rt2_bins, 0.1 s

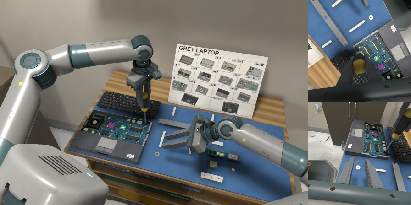R 467 -183 940, 15 78 -61, 98 -19 -1, 32. L 619 -77 1001, 0 0 -100, -81 59 0, 29. Base. Camera -56 -180 1696, 69 6 -72, 8 -100 0

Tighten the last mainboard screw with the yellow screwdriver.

0 128 128 128 128 128 128 191 127 129 128 128 128 169 216 128 128 128
